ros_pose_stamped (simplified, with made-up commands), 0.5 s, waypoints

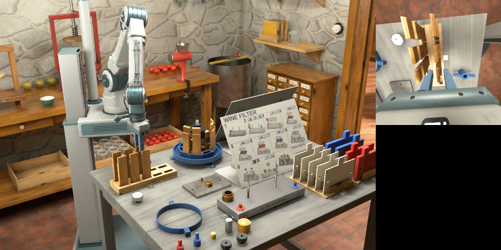R 159 -428 144, 0 0 -100, -45 90 0, 26. Base. Camera 200 -2069 882, 9 93 -37, 99 -11 -2
pose: {position: {x: 0.1594, y: -0.4282, z: 0.1437}, orientation: {x: -0.229, y: 0.973, z: 0.002, w: 0.001}}
gripper: {position: 0.0261}
base: {forward: 0.0000, left: 0.0000, turn_left: 0.000}

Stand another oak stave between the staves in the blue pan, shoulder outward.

pose: {position: {x: 0.1602, y: -0.4283, z: 0.1367}, orientation: {x: -0.229, y: 0.974, z: 0.002, w: 0.001}}
gripper: {position: 0.0001}
